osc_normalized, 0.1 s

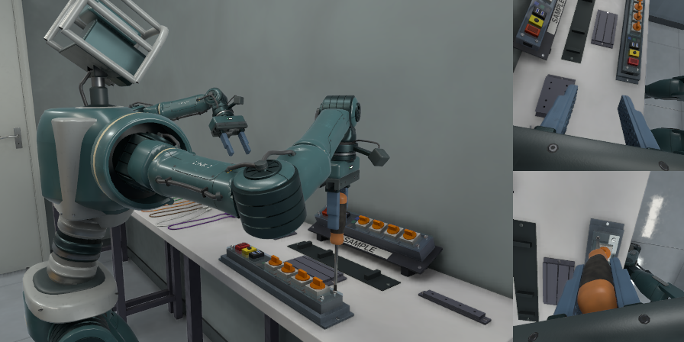R 356 -411 1048, 0 0 -100, -92 -39 0, 29. L 457 106 1122, 0 -66 -75, -100 1 0, 50. Base. Camera -197 -939 1288, 56 81 -18, 82 -57 -1

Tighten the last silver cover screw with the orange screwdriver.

[0.000, -0.001, 0.000, 0.010, -0.008, -0.337, 1.00, 0.000, 0.000, 0.000, 0.000, 0.000, 0.000, 0.08, 0.000, 0.000, 0.000]
